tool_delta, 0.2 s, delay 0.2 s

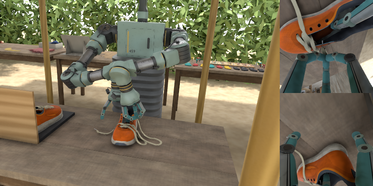R -91 495 1088, 6 100 -6, 98 -5 18, 142, tips 0 -82 146, 71 41 147, -71 41 147. L 5 444 962, 32 94 12, -1 -12 99, 0, tips 0 6 135, 6 -5 135, -6 -4 134. Base. Camera 535, 1 32 95, 100 -5 0

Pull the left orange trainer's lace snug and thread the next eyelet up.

R500500500500500500500t500499500i500500500m501500500 L501498510488526507500t500490493i487508489m511507491 B500500500
